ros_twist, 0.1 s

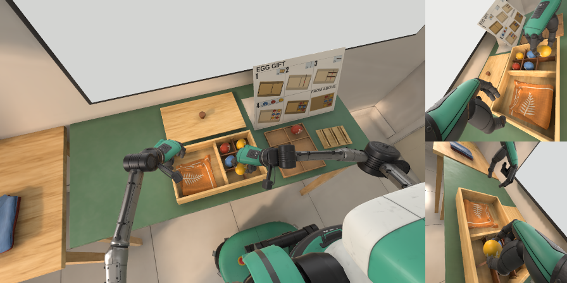R 412 107 110, 2 7 -100, 69 72 7, 22, tips 15 20 124, 15 70 125, 7 45 63, -10 43 56, -22 42 51. L 481 339 172, 0 1 -100, -72 70 1, 42, tips 15 -18 124, 24 -75 125, 7 -75 125, -10 -40 66, -21 -39 60. Base. Camera 157 303 909, 44 -14 -89, -28 -96 1

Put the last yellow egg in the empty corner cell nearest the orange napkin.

right_twist: {linear: {x: -0.006, y: 0.015, z: -0.007}, angular: {x: 0.00, y: 0.01, z: 0.06}}
right_gripper: {position: 0.007}
right_thumb: {thumb_x: 0.000, thumb_y: 0.000, thumb_z: 0.000}
right_index: {index_x: 0.000, index_y: 0.000, index_z: 0.000}
right_middle: {middle_x: 0.000, middle_y: 0.000, middle_z: 0.000}
right_ring: {ring_x: 0.000, ring_y: 0.000, ring_z: 0.000}
right_little: {little_x: 0.000, little_y: 0.000, little_z: 0.000}
left_twist: {linear: {x: 0.000, y: 0.000, z: 0.000}, angular: {x: 0.00, y: 0.00, z: 0.00}}
left_gripper: {position: 0.042}
left_thumb: {thumb_x: 0.000, thumb_y: 0.000, thumb_z: 0.000}
left_index: {index_x: 0.000, index_y: 0.000, index_z: 0.000}
left_middle: {middle_x: 0.000, middle_y: 0.000, middle_z: 0.000}
left_ring: {ring_x: 0.000, ring_y: 0.000, ring_z: 0.000}
left_little: {little_x: 0.000, little_y: 0.000, little_z: 0.000}
cmd_vel: {linear: {x: 0.000, y: 0.000}, angular: {z: 0.00}}
